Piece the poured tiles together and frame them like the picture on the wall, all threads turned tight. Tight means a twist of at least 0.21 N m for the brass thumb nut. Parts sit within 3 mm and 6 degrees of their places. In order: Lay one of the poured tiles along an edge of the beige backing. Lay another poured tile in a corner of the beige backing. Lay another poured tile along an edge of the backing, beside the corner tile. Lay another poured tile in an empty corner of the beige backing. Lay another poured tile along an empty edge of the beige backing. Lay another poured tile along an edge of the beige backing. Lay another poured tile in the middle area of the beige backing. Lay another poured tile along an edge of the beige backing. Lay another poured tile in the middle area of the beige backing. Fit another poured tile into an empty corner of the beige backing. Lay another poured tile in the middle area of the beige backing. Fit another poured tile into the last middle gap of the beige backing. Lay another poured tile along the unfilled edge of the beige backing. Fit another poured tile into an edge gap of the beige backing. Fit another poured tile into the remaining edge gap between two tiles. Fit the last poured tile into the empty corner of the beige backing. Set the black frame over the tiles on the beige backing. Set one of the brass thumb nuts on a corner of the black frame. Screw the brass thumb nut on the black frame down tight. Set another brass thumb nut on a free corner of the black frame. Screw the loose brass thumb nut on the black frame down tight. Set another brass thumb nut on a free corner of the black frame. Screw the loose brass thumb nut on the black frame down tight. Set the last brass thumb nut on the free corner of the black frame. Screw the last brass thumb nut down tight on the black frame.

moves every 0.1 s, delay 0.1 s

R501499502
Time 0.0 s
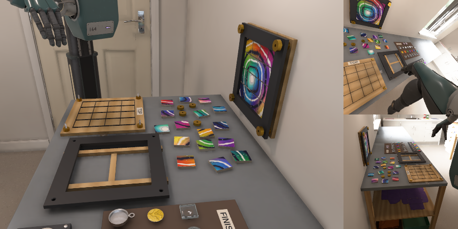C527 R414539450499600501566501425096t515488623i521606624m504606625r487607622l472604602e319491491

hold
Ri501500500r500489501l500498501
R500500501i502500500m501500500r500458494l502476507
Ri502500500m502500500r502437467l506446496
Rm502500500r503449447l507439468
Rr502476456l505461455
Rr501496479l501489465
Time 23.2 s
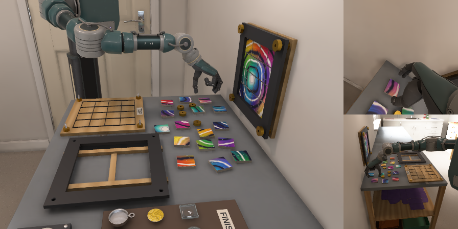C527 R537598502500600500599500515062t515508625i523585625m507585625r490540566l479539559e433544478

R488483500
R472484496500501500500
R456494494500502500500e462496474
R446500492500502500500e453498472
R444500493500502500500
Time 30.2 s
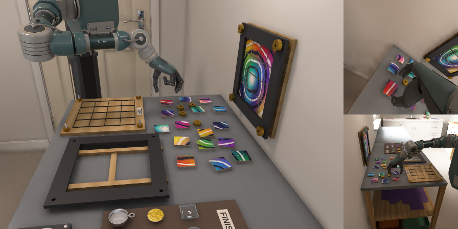C527 R497596495500600500600500506062t515508624i524586625m506586625r490540566l478540559e397543460

R499513501499499500500
R499525500
R499531501500499501500
R500526501e501510503
R500519502
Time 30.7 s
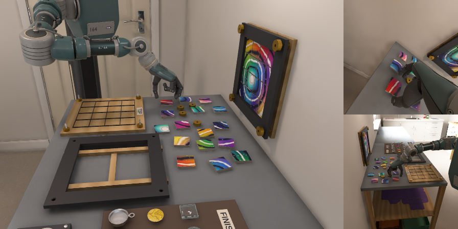C527 R497603495500600500600500507062t515508624i524586625m506586625r490540566l478540559e397547461

R500512501
R500505501
hold
hold
Rt500505500i500494500m500494500
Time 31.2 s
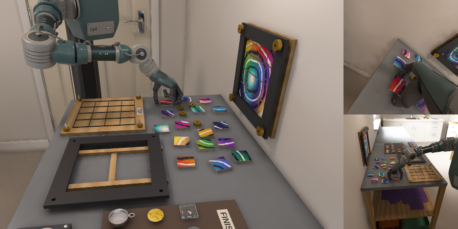C527 R497608495500600500600500508063t515508624i524586625m506586625r490540566l478540559e397549462

Rt500511500i500489500m500489500
Rt500505500i500498500m500498500
Rt501513499i500497500m500496499r500500498l501500498
Rt501520497i499494499m500494498r500500497
Ri499492499l501500497
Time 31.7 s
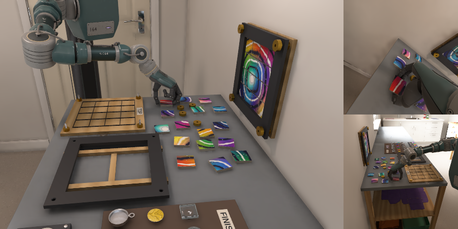C527 R497608495499600500600501508050t515514624i524579625m506579625r490540565l479540558e397549462

Rt501516498i499491499m500492499r500500497
Rt501515498i500491499m500491499r500500497l500500498
Ri500491499r500500497l500500498
Rt501516497r500500497l500501498
Rl500501498
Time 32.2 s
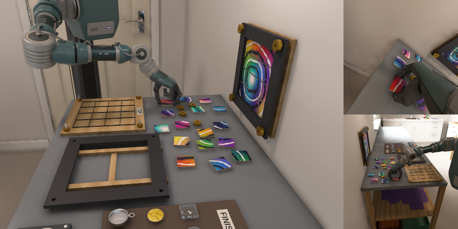C527 R497608495500600500600500508043t515518624i524576625m507577625r490540560l479540554e397549462

R499500501t501515497r500501497l500501498
R499490501500503500500
R497477499500507500500i499492499l500501498
R489465492500512499500r499501499
R477463483500516499500t501514498
R466473474500518500500r499501499
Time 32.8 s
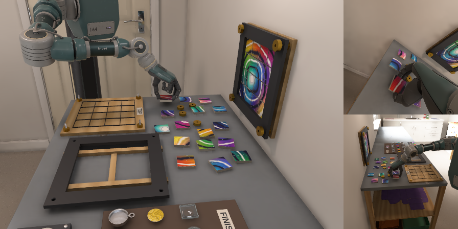C527 R496601493500600500600500499043t515518624i524576625m507577625r490541557l478541552e395547460

R460487468500518500500r500502499e458490495
R457497464500518501500i499493499m499493498e453492497
R456500464500518500500e453494501
R457500466500518500500e455496504
R460501469500518500500t501513498i500494499m500494499e459494505
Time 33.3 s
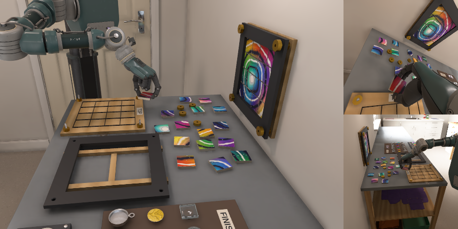C527 R477594476501600500595500468043t515518624i523576625m506576625r490543556l478542551e374542458

R468504474500518501500
R477507482500521501500
R488506491500534501500
R497503498500548500500
R502501502500557500500e549518497
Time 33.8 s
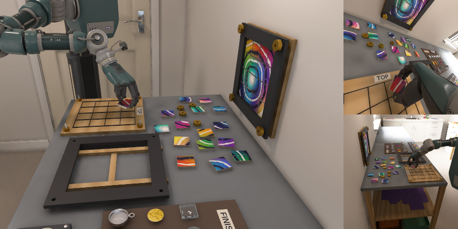C527 R462596464500600501575500434043t515518624i524576625m506576625r490543556l478542551e362542459

R502499502500556500500
R501499502499537501500
R499500502500516501500
R499499501
hold
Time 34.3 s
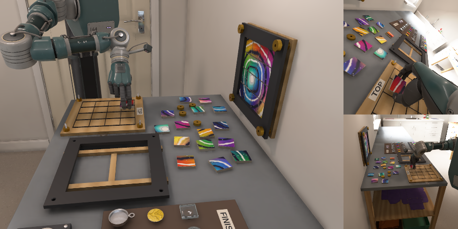C527 R462596464500600500513500401043t515518624i524576625m506576625r490543556l478542551e381549460

hold
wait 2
R501499501
hold
hold
R501500502
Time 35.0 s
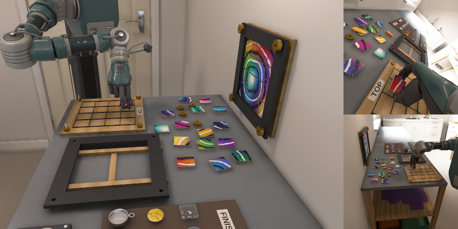C527 R462596464500600500513500401043t515518624i524576625m506576625r490543556l478542551e381549460

hold
hold
R501509501
R502518501500499500500
R501521501
R500516501
